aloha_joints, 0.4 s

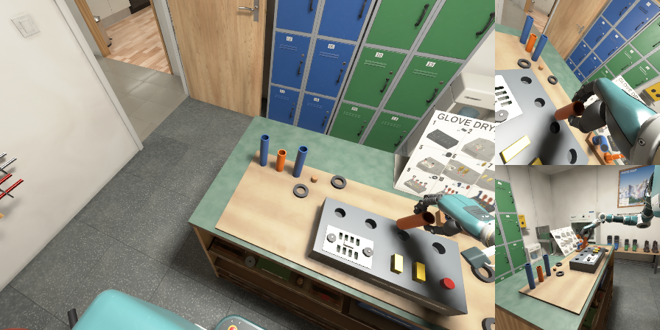R joints 2 56 -3 108 70 -50 -18, 521 -288 204, 22 12 -97, 83 49 25, 25, tips 15 26 124, 24 66 125, 6 66 125, -10 42 56, -22 42 51. Torso joints 878. Base. Camera 121 24 733, 57 25 -79, 40 -92 0
[0.043, 0.970, -0.058, 1.877, 1.230, -0.868, -0.319, 0.26, 0.015, 0.026, 0.124, 0.024, 0.066, 0.125, 0.006, 0.066, 0.125, -0.010, 0.042, 0.056, -0.022, 0.042, 0.051, 0.878, 0.000, 0.000, 0.000]

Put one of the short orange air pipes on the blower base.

[-0.056, 0.983, -0.001, 1.833, 1.317, -0.804, -0.440, 0.11, 0.016, 0.040, 0.121, 0.023, 0.060, 0.124, 0.006, 0.060, 0.123, -0.011, 0.042, 0.056, -0.021, 0.041, 0.052, 0.878, 0.000, 0.000, 0.000]
